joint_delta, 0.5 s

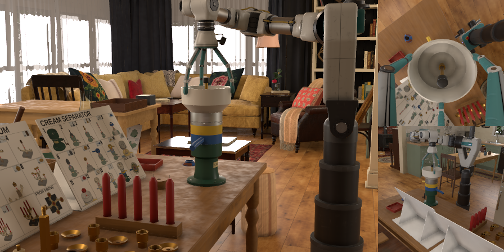R joints 97 41 -86 106 -83 97 130, 452 -105 328, 0 -1 -100, -43 90 -1, 169, tips 0 -88 200, 79 48 199, -80 47 199. Torso joints 407. Base. Camera 63 1535 457, 26 -95 -15, -96 -26 -1

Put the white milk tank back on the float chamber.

R499500501500500499491505t500496500i504502500m496502500 B500500500
